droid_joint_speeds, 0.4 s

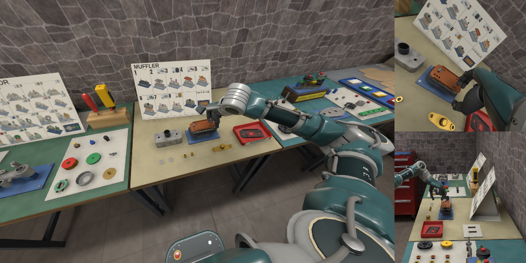R joints 63 65 -60 124 53 -80 55, 510 -209 127, 1 -1 -100, 100 0 1, 38, tips 15 20 124, 24 73 125, 7 73 125, -10 40 66, -21 39 59. Torso joints 688. Base. Head -16 49. Camera 128 -26 546, 63 -18 -75, -28 -96 0

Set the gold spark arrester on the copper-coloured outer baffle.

[-0.43, 0.55, -0.07, 0.32, -0.18, 0.52, 0.14, 0.65, 0.000, 0.003, 0.000, 0.000, -0.001, -0.002, 0.000, -0.001, -0.001, 0.000, -0.001, -0.002, -0.001, 0.000, -0.003, 0.000, 0.000, 0.000, 0.000, 0.00, 0.00]
